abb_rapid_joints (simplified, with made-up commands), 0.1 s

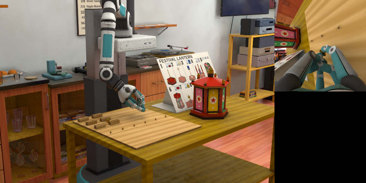R joints 48 64 97 79 51 51, 550 -261 62, 61 46 -65, -73 0 -68, 17, tips 0 18 119, 15 -2 148, -14 -15 91, -7 9 147, 0 1 133. Torso joints 826. Base. Camera 1928 -1527 605, -73 65 -24, 67 75 0
MoveAbsJ [48.1,63.5,97.3,79.0,50.5,51.1], v10, fine, tool0;
g_MoveTo 17.3;
Set_thumb [0.0,17.9,119.4];
Set_index [15.0,-2.4,148.3];
Set_middle [-14.0,-15.3,91.3];
Set_ring [-7.1,8.7,146.7];
Set_little [0.1,0.7,133.3];
Set_torso [825.6];
Set_base [0.0,0.0,0.0];

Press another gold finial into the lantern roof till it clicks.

MoveAbsJ [47.9,61.7,98.2,77.7,50.3,34.0], v80, fine, tool0;
g_MoveTo 18.9;
Set_thumb [0.0,24.5,110.2];
Set_index [10.1,0.2,145.6];
Set_middle [-12.1,-17.1,93.3];
Set_ring [-2.9,5.4,144.1];
Set_little [3.6,0.9,130.9];
Set_base [0.0,-0.1,0.0];
